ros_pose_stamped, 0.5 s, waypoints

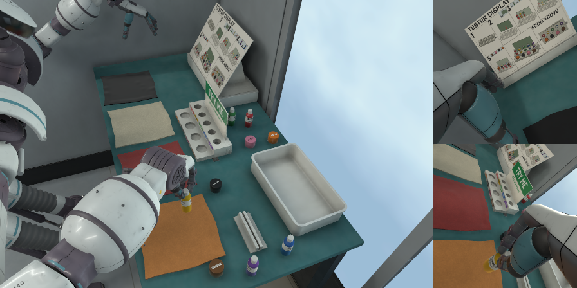R 503 -340 182, 7 -8 -99, 61 80 -2, 6, tips 21 43 153, 30 67 155, 5 73 155. L 584 572 239, 0 0 -100, -100 0 0, 119, tips 21 13 152, 30 -130 154, 6 -130 154. Base. Camera 347 -915 968, 29 65 -70, 93 -37 4
right_pose: {position: {x: 0.5034, y: -0.3402, z: 0.1816}, orientation: {x: 0.319, y: 0.946, z: -0.025, w: 0.046}}
right_gripper: {position: 0.0062}
right_thumb: {thumb_x: 0.0213, thumb_y: 0.0431, thumb_z: 0.1531}
right_index: {index_x: 0.0297, index_y: 0.0669, index_z: 0.1549}
right_middle: {middle_x: 0.0052, middle_y: 0.0725, middle_z: 0.1547}
left_pose: {position: {x: 0.5840, y: 0.5725, z: 0.2388}, orientation: {x: -0.707, y: 0.707, z: 0.001, w: 0.000}}
left_gripper: {position: 0.1190}
left_thumb: {thumb_x: 0.0214, thumb_y: 0.0135, thumb_z: 0.1519}
left_index: {index_x: 0.0299, index_y: -0.1296, index_z: 0.1536}
left_middle: {middle_x: 0.0058, middle_y: -0.1301, middle_z: 0.1545}
base: {forward: 0.0000, left: 0.0000, turn_left: 0.000}

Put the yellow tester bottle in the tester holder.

right_pose: {position: {x: 0.6014, y: -0.1758, z: 0.1856}, orientation: {x: 0.148, y: 0.988, z: -0.018, w: 0.045}}
right_gripper: {position: 0.0000}
right_thumb: {thumb_x: 0.0233, thumb_y: 0.0568, thumb_z: 0.1490}
right_index: {index_x: 0.0291, index_y: 0.0592, index_z: 0.1522}
right_middle: {middle_x: 0.0059, middle_y: 0.0659, middle_z: 0.1519}
left_pose: {position: {x: 0.5840, y: 0.5723, z: 0.2383}, orientation: {x: -0.707, y: 0.707, z: 0.000, w: 0.000}}
base: {forward: -0.0001, left: -0.0001, turn_left: 0.000}
